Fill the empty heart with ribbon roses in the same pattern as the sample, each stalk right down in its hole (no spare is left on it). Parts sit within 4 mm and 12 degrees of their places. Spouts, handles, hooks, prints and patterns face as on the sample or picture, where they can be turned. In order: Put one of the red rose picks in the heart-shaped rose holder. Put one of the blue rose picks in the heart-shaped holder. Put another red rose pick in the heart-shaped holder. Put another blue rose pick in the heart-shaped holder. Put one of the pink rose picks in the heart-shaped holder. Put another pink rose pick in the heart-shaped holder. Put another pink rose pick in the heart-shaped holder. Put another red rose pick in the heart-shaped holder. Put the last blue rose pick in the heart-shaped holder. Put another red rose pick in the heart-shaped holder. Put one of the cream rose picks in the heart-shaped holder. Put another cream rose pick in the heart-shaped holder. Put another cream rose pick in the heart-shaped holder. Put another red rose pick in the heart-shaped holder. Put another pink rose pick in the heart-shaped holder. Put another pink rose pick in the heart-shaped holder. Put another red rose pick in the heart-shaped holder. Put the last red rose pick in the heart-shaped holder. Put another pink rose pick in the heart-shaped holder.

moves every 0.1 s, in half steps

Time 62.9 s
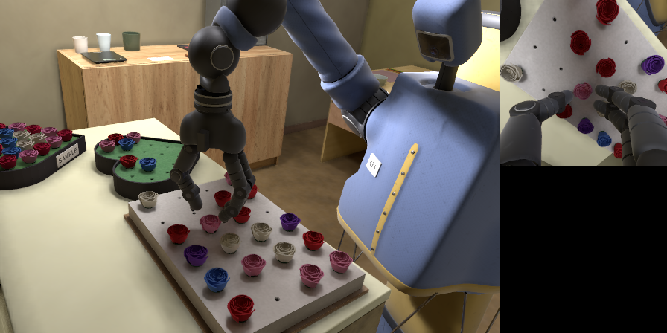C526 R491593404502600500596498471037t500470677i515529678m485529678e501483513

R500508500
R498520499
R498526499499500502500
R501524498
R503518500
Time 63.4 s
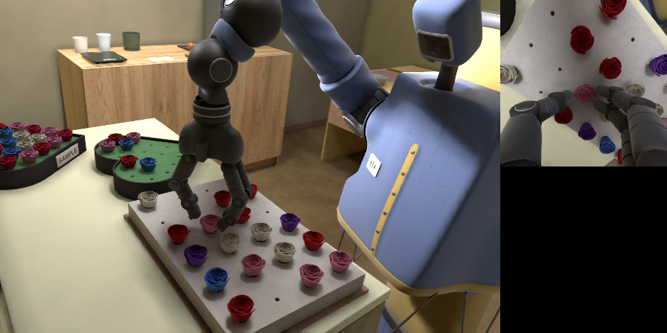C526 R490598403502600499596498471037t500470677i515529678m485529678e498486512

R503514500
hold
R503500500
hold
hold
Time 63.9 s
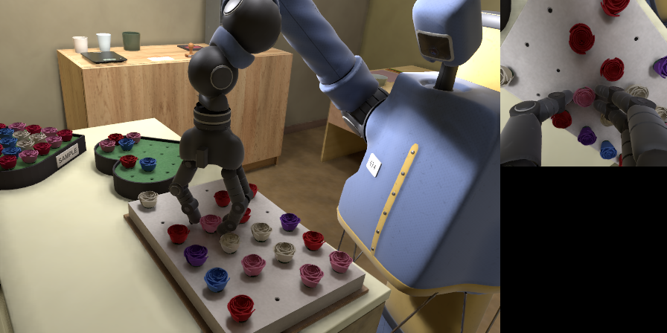C526 R490600404502600499596498471037t500470677i515529678m485529678e497487512

Rt500505500i500496500m500495500
Rt500506500m500494500
Rt500506500i500496500
Rt500501499i500500501m500499499
Rt500504498i500498499m500497498
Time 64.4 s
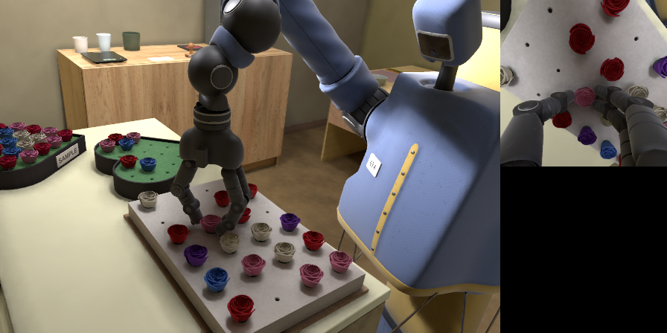C526 R490600404502600499596498471031t500473677i515527679m485526678e497487512

Rt500507497i500495498m500494498
R501496498t500509497i500494498m500493498
R501488498t500508498
R503476500
R504462498
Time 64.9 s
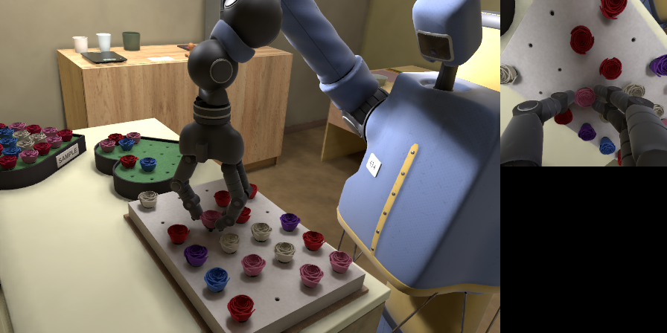C526 R490597404502600499596498471029t500475676i515526678m485526678e498486513

R502450501e524476502
R490442510502502501500e527472512
R475438524500504500500e522476523
R457448542500504500500e513482537
R443462557e507488545
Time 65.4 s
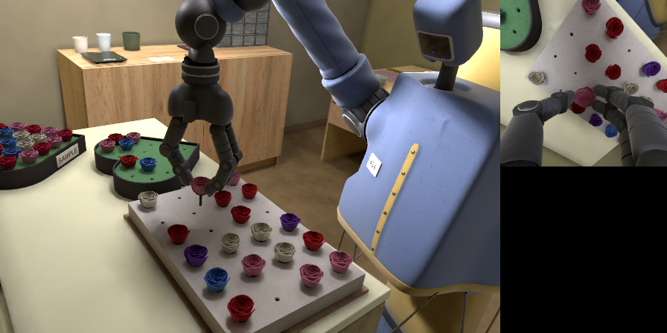C526 R483583411502600499595498469029t500475676i515526678m485526678e504479519

R435478563500504500500e501496545
R431488565
R432494566502504501500
R432496566
R432498566502504501500
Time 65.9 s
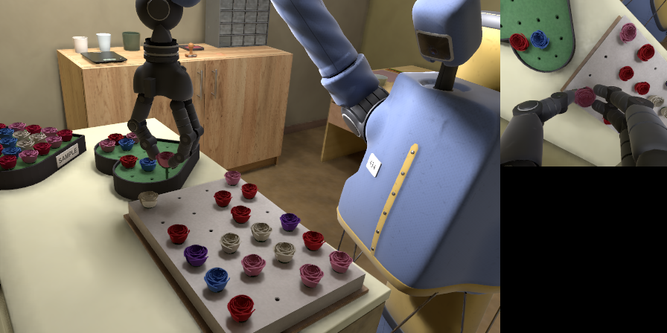C526 R464581429502600499594497466029t500475676i515526678m485526678e504479533

R432498566502504501500e496504533
R432498566502504501500e499502530
R434500565502504501500e496506527
R439506558502504501500e491510524
R449512549
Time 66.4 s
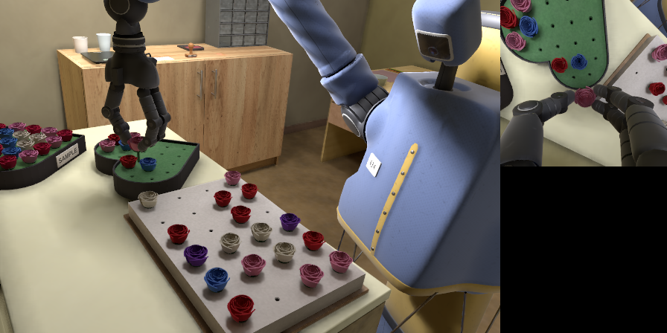C526 R446582447503600499593497463029t500475676i515526678m485526678e502481542

R465516533502504501500
R481516520
R494510508
hold
hold
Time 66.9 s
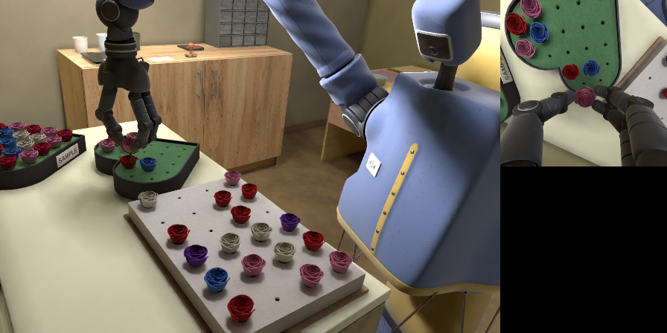C526 R442585451502600499592497462029t500475676i515526678m485526678e500483545

hold
R503514500
R502532501500502503500
R502534501
R503528500500500500500
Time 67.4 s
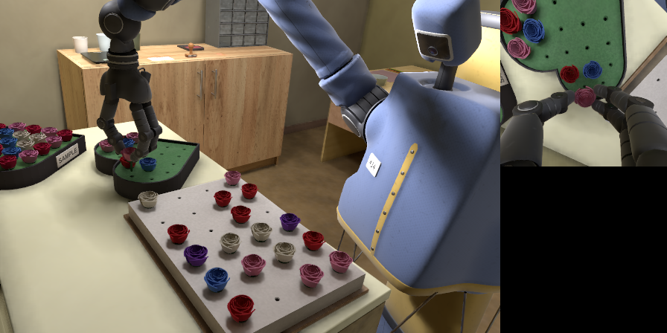C526 R442592451501600500592499461029t500475676i515526678m485526678e498485546

R503524500
R501522498e489512501
R501522498e489512501
R503524500e486516504
R503522500e486516504
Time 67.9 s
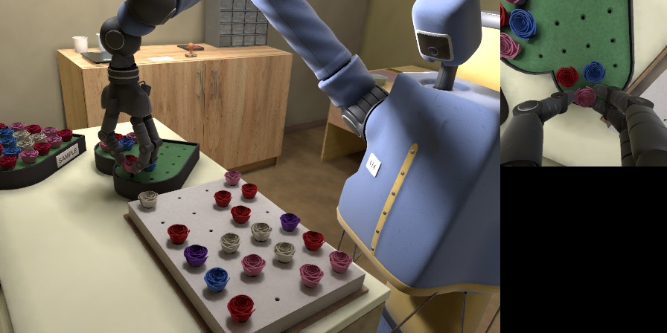C526 R442599451502600500592498461029t500475676i515526678m485526678e495489546

R501516498e489512501
R503508497e492508501
Re496504502
hold
hold
Rt500505499m500495499
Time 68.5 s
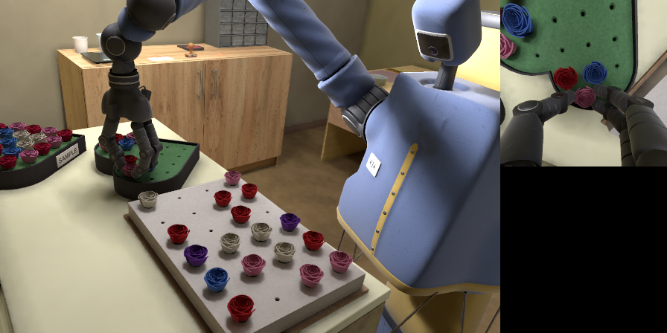C526 R442601451502600499592498461029t500475676i515526678m485526678e494490547

Rt500502500i500498500m500498500
R501496498t500499500i500501500m500501500
Rt500498500i500502500m500502500
Ri500503500m500503500
hold
R503496500
Rt500498500i500499500m500500499
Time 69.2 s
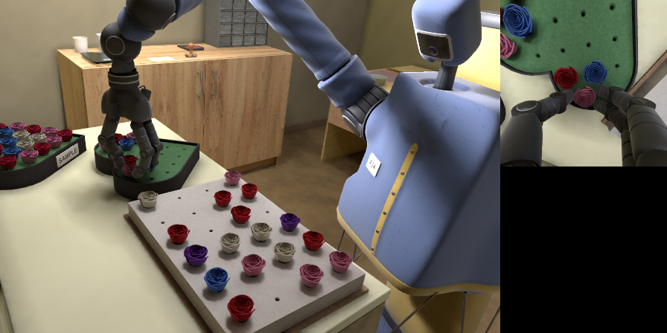C526 R442601451502600499592498461035t500472677i515529678m485529678e494490547

Ri500499500m500499500
R503490500
R503480500
R503466497
R505456494i500501500
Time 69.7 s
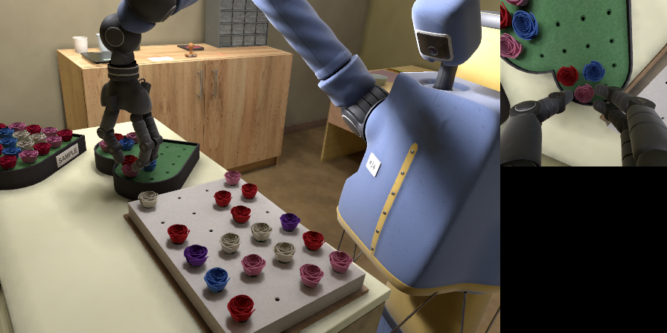C526 R442596451502600499592498461036t500470677i515528678m485528678e495488547

R518452476500496500500m500501500
R532452451500494500500e519476461
R547464427500492500500e516480446
R557478412500492500500e507490438
R558492408500492500500e499498435
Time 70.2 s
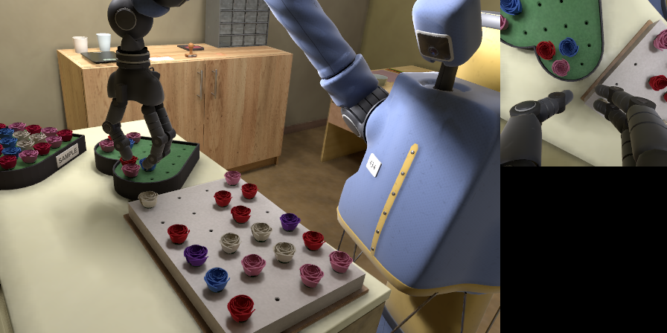C526 R452587434502600499594498467037t500470677i515529678m485529678e500482536

R558498408500492500500e499500432
R561500408500492500500e499502432
R561498408498492499500e500504430
R559498406498492499500e503504430
R558502408498492499500e505506429
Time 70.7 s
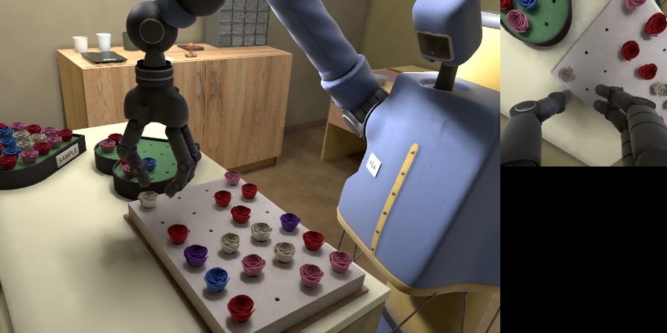C526 R468587409502600500597498474037t500470677i515529678m485529678e502482516

R556510414500492500500
R548518426500492500500
R535524448497492500500
R519522471497494500500
R509512489
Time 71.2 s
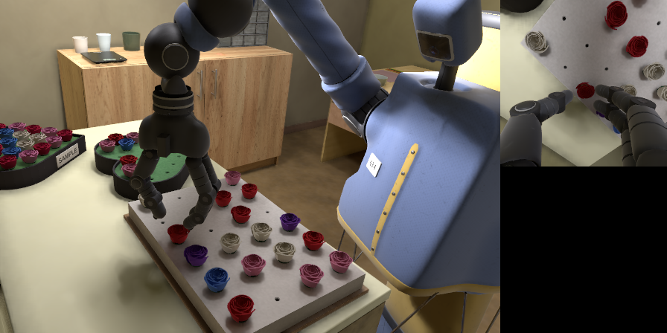C526 R477592394502600500598498481037t500470677i515529678m485529678e502484502

R505504497500498500500
hold
hold
R501510498498500499500
R501522498
